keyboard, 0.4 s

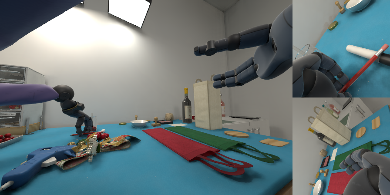R 136 -79 196, -64 7 77, 72 40 57, 83, tips 17 -11 104, 26 92 107, 7 92 107. L -302 129 478, -1 100 -1, -15 -1 -99, 13, tips 17 -27 104, 26 -55 106, 7 -55 106. Camera 145, 0 -8 100, 100 0 0

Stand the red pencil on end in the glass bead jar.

L> x1 thumb 0 -5 1 index 0 5 0 middle 0 4 0
